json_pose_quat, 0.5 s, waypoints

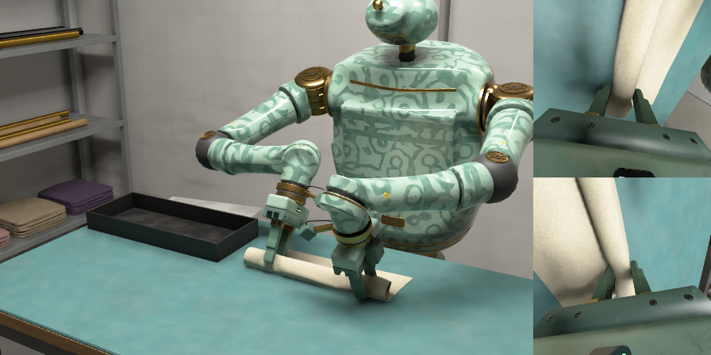R 544 -101 25, 52 -1 -85, 85 1 52, 29. L 551 103 25, -39 3 -92, -92 0 39, 39. Camera 1604 558 604, -80 -51 -31, -53 85 -2
{"right": {"position": [0.544, -0.101, 0.025], "rotation": [0.196, 0.679, 0.683, 0.186], "gripper": 0.029}, "left": {"position": [0.551, 0.103, 0.025], "rotation": [0.131, 0.691, -0.695, -0.150], "gripper": 0.039}}

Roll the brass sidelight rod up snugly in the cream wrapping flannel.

{"right": {"position": [0.539, -0.102, 0.036], "rotation": [0.177, 0.686, 0.683, 0.179], "gripper": 0.051}, "left": {"position": [0.547, 0.102, 0.026], "rotation": [0.092, 0.699, -0.701, -0.111], "gripper": 0.021}}
